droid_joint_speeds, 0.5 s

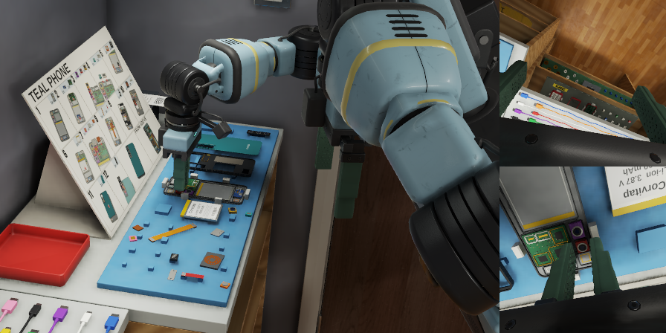R joints 123 67 -96 104 -89 87 -126, 493 -386 42, 0 0 -100, 30 95 0, 17. L joints 159 40 -81 114 -46 106 -96, 331 157 335, 0 0 -100, 0 100 0, 110. Torso joints 378. Base. Camera 538 923 744, -12 -88 -45, -99 10 7

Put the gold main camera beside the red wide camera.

[-0.01, 0.09, 0.07, 0.43, 0.00, 0.07, 1.44, 0.85, 0.00, 0.00, 0.00, 0.00, 0.00, 0.00, 0.00, 0.00, 0.000, 0.000, 0.000, 0.000]
